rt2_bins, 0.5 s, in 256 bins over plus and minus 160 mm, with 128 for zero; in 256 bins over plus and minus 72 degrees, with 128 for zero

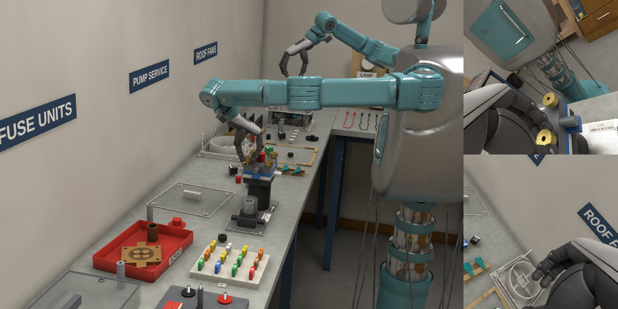R 473 -339 345, 1 0 -100, 97 26 0, 36, tips 14 21 124, 24 72 125, 6 73 125. L 516 200 180, -1 0 -100, 85 53 -1, 16, tips 16 -30 124, 24 -61 126, 5 -61 125. Base. Camera 190 1695 699, 23 -92 -32, -97 -26 4

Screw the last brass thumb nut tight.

0 128 128 128 128 128 128 159 128 128 128 128 128 128 128 128 128 128 128 129 127 128 110 199 129 141 131 129 121 130 128 121 130 128 128 128
